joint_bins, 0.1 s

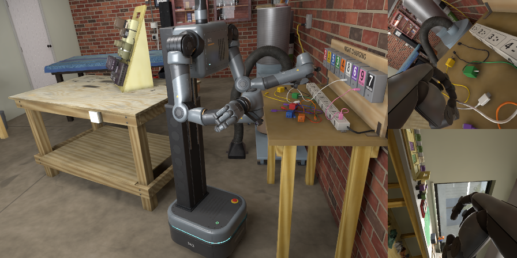R joints 2 13 0 99 -73 -105 33, 385 -487 1055, -59 -65 -49, 45 -76 47, 16, tips 17 24 107, 26 69 109, 6 44 75, -13 40 67. L joints 19 -10 27 94 -63 -113 77, 399 440 964, -19 1 -98, 49 -87 -11, 0, tips 18 -38 108, 24 -50 109, 6 -45 63, -14 -43 56. Torso joints 756. Base. Camera 843 -1241 1438, -54 75 -39, 83 56 -8

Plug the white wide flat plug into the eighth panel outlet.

128 128 128 128 128 128 128 42 128 128 128 128 128 128 128 128 128 128 128 128 118 129 118 134 133 130 127 0 128 128 128 128 128 128 128 128 128 128 128 128 128 128 128 128
